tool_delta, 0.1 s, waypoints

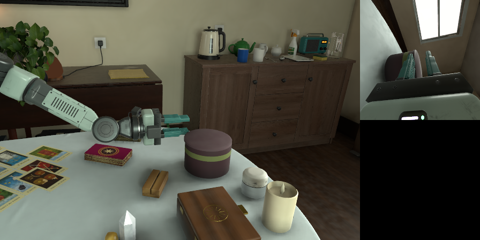R 24 333 791, 97 0 23, 0 -100 -1, 30. Camera 446, 1 37 93, 100 -3 0

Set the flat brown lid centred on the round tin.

R507505491500500500540
